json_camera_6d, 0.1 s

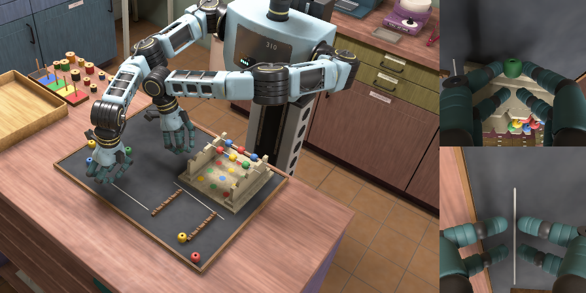R -307 91 1236, -12 77 63, 60 -44 66, 9, tips 19 -13 109, 19 13 109, -19 12 109, -19 -13 109. L -105 1 1305, 28 79 54, 36 -61 71, 18, tips 19 17 131, 19 -17 131, -19 -10 129, -19 12 129. Base. Camera 949, 8 -74 -67
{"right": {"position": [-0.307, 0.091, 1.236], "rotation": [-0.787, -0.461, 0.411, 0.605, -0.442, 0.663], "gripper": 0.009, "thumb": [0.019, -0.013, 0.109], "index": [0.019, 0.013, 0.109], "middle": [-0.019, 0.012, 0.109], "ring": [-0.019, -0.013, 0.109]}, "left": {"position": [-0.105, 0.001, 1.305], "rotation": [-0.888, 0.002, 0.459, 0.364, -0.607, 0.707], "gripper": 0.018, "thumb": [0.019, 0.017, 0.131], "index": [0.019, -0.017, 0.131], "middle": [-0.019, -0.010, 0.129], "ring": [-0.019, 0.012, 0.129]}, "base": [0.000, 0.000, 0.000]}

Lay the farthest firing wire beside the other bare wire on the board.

{"right": {"position": [-0.307, 0.095, 1.239], "rotation": [-0.787, -0.462, 0.410, 0.605, -0.442, 0.662], "gripper": 0.010, "thumb": [0.019, -0.013, 0.109], "index": [0.019, 0.013, 0.109], "middle": [-0.019, 0.012, 0.109], "ring": [-0.019, -0.013, 0.109]}, "left": {"position": [-0.108, 0.018, 1.325], "rotation": [-0.889, -0.002, 0.458, 0.365, -0.607, 0.706], "gripper": 0.003, "thumb": [0.019, 0.012, 0.130], "index": [0.019, -0.010, 0.129], "middle": [-0.019, -0.010, 0.129], "ring": [-0.019, 0.012, 0.129]}, "base": [0.000, 0.000, 0.000]}
